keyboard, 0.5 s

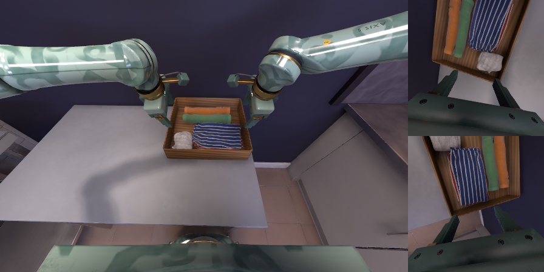R 150 324 351, -5 95 31, 0 -31 95, 80. L -119 323 355, 12 94 32, 0 32 -95, 80. Base. Head 0 52. Camera 1338, 0 79 62, 100 0 0

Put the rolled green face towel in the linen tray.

R> d38 r12 s84 i1 j1 z10 L> a39 r12 s83 i1 j1 z10
